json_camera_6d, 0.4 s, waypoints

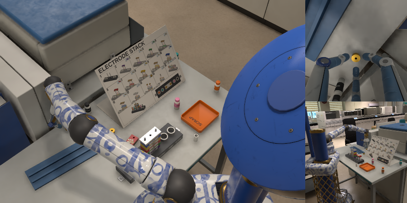R -378 99 1511, 0 64 77, -71 -54 45, 38, tips 0 -27 146, 24 13 147, -23 13 147. Base. Camera 2111, 0 -64 -77
{"arm": {"position": [-0.378, 0.099, 1.511], "rotation": [-0.701, 0.549, -0.456, -0.714, -0.535, 0.452], "gripper": 0.038, "thumb": [0.000, -0.027, 0.146], "index": [0.024, 0.013, 0.147], "middle": [-0.023, 0.013, 0.147]}, "base": [0.000, 0.000, 0.000]}

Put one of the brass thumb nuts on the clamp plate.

{"arm": {"position": [-0.378, 0.112, 1.526], "rotation": [-0.700, 0.549, -0.456, -0.714, -0.537, 0.450], "gripper": 0.038, "thumb": [0.000, -0.027, 0.147], "index": [0.024, 0.013, 0.147], "middle": [-0.024, 0.013, 0.147]}, "base": [0.000, 0.000, 0.000]}
